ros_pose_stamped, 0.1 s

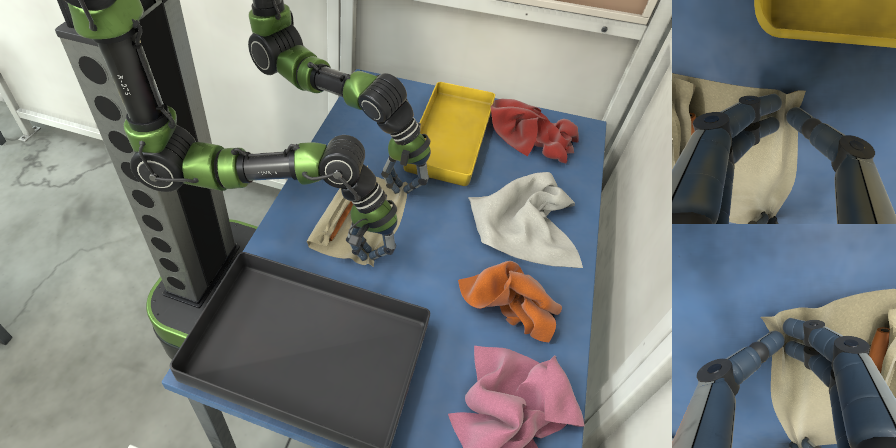R 487 -153 17, -3 0 -100, -100 7 3, 0, tips 0 -9 145, 12 8 147, -12 8 147. L 495 57 17, -3 0 -100, 100 0 -3, 5, tips 0 11 145, 12 -11 146, -12 -11 146. Base. Camera 672 -813 892, -24 61 -75, 93 37 0
right_pose: {position: {x: 0.4866, y: -0.1526, z: 0.0172}, orientation: {x: 0.681, y: -0.733, z: -0.008, w: 0.012}}
right_gripper: {position: 0.0000}
right_thumb: {thumb_x: 0.0000, thumb_y: -0.0086, thumb_z: 0.1451}
right_index: {index_x: 0.0115, index_y: 0.0078, index_z: 0.1468}
right_middle: {middle_x: -0.0115, middle_y: 0.0076, middle_z: 0.1468}
left_pose: {position: {x: 0.4947, y: 0.0574, z: 0.0170}, orientation: {x: -0.707, y: -0.707, z: 0.011, w: 0.009}}
left_gripper: {position: 0.0048}
left_thumb: {thumb_x: 0.0000, thumb_y: 0.0110, thumb_z: 0.1449}
left_index: {index_x: 0.0115, index_y: -0.0108, index_z: 0.1465}
left_middle: {middle_x: -0.0115, middle_y: -0.0110, middle_z: 0.1463}
base: {forward: 0.0000, left: 0.0000, turn_left: 0.000}

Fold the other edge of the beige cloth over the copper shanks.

right_pose: {position: {x: 0.4820, y: -0.1527, z: 0.0146}, orientation: {x: 0.681, y: -0.732, z: -0.010, w: 0.014}}
right_thumb: {thumb_x: 0.0000, thumb_y: -0.0047, thumb_z: 0.1456}
right_index: {index_x: 0.0115, index_y: 0.0024, index_z: 0.1468}
right_middle: {middle_x: -0.0115, middle_y: 0.0021, middle_z: 0.1468}
left_pose: {position: {x: 0.4901, y: 0.0584, z: 0.0144}, orientation: {x: -0.707, y: -0.707, z: 0.013, w: 0.012}}
left_gripper: {position: 0.0005}
left_thumb: {thumb_x: 0.0000, thumb_y: 0.0070, thumb_z: 0.1449}
left_index: {index_x: 0.0115, index_y: -0.0058, index_z: 0.1465}
left_middle: {middle_x: -0.0115, middle_y: -0.0070, middle_z: 0.1463}
base: {forward: -0.0002, left: -0.0001, turn_left: 0.000}
